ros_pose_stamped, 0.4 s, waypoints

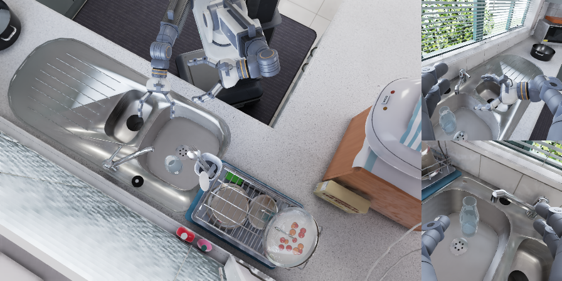R 428 503 375, 34 81 -47, 94 -26 24, 108, tips 0 -63 146, 12 62 147, -12 62 147. L 260 509 610, 95 -13 -27, -11 -99 8, 109, tips 0 64 146, 12 -62 147, -12 -62 147. Camera 321 920 1545, -6 -21 -98, -96 26 0
right_pose: {position: {x: 0.4283, y: 0.5030, z: 0.3750}, orientation: {x: -0.644, y: -0.566, z: -0.463, w: 0.224}}
right_gripper: {position: 0.1083}
right_thumb: {thumb_x: 0.0000, thumb_y: -0.0632, thumb_z: 0.1457}
right_index: {index_x: 0.0115, index_y: 0.0623, index_z: 0.1466}
right_middle: {middle_x: -0.0115, middle_y: 0.0622, middle_z: 0.1466}
left_pose: {position: {x: 0.2605, y: 0.5086, z: 0.6104}, orientation: {x: 0.796, y: -0.021, z: 0.601, w: 0.064}}
left_gripper: {position: 0.1091}
left_thumb: {thumb_x: 0.0000, thumb_y: 0.0637, thumb_z: 0.1455}
left_index: {index_x: 0.0115, index_y: -0.0625, index_z: 0.1470}
left_middle: {middle_x: -0.0115, middle_y: -0.0625, middle_z: 0.1470}

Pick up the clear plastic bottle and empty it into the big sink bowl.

right_pose: {position: {x: 0.4024, y: 0.5705, z: 0.3779}, orientation: {x: -0.674, y: -0.482, z: -0.455, w: 0.326}}
right_gripper: {position: 0.1086}
right_thumb: {thumb_x: 0.0000, thumb_y: -0.0634, thumb_z: 0.1459}
right_index: {index_x: 0.0115, index_y: 0.0626, index_z: 0.1465}
right_middle: {middle_x: -0.0115, middle_y: 0.0626, middle_z: 0.1465}
left_pose: {position: {x: 0.2387, y: 0.5260, z: 0.6237}, orientation: {x: 0.777, y: -0.030, z: 0.629, w: 0.028}}
left_gripper: {position: 0.1094}
left_thumb: {thumb_x: 0.0000, thumb_y: 0.0639, thumb_z: 0.1454}
left_index: {index_x: 0.0115, index_y: -0.0629, index_z: 0.1461}
left_middle: {middle_x: -0.0115, middle_y: -0.0629, middle_z: 0.1461}
